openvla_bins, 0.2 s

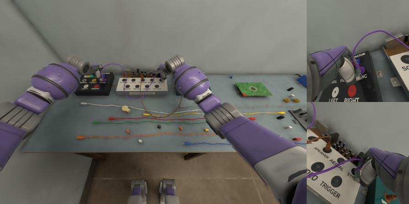R 56 -155 671, -4 51 86, -15 -86 49, 0, tips 19 37 106, 18 59 107, 7 45 63, -10 43 56. L -335 -154 673, 6 51 86, 29 82 -50, 1, tips 18 -35 107, 19 -56 108, 6 -45 63, -10 -43 56. Base. Head 0 55. Camera 1325, 0 -57 -82

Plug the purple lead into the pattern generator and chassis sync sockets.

128 130 130 128 128 128 0 128 128 128 128 128 128 128 128 128 128 128 128 128 130 130 128 128 128 1 128 128 128 128 128 128 128 128 128 128 128 128 128 128 128 128 128
